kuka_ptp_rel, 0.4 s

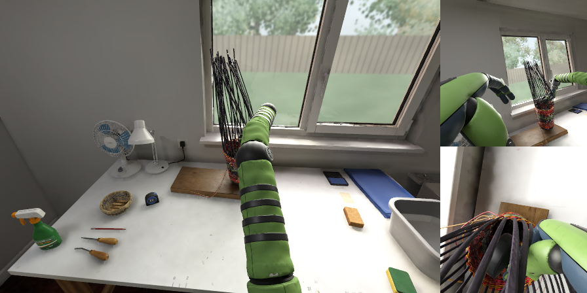R joints 16 46 -67 47 56 74 91, 693 -752 356, 84 23 -49, -40 -36 -84, 0, tips 18 42 147, 14 55 143, 6 37 66. L joints 15 31 21 64 50 78 -65, 666 148 559, -15 -72 -68, -42 67 -61, 118, tips 15 27 141, 23 -110 144, 6 -110 144. Torso joints 580. Head -40 29. Camera 44 -60 840, 67 -56 -49, -64 -77 0

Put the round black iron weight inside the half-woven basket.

R: PTP_REL {A1 -0.25, A2 -0.23, A3 0.10, A4 0.80, A5 0.31, A6 -0.72, A7 0.00}
